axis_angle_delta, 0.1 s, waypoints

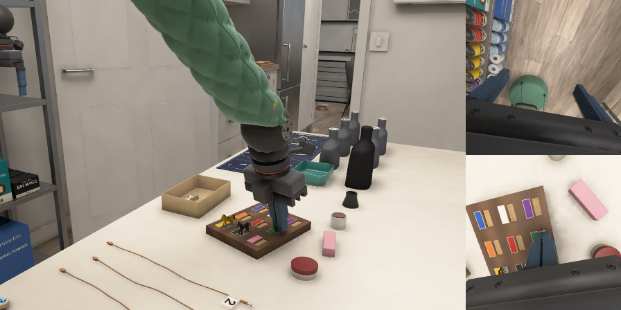R 496 -960 35, 24 -11 -97, -41 -91 0, 1. L 730 -36 210, 0 0 -100, 0 -100 0, 110. Camera -209 -1116 393, 90 33 -29, 34 -94 1

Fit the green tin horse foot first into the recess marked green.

right position: 0.0 0.0 -0.1; rotation: -0.30 0.31 -0.90 0.6; gripper: 2.4
left position: 0.0 0.0 0.0; rotation: -0.71 -0.70 -0.11 0.1
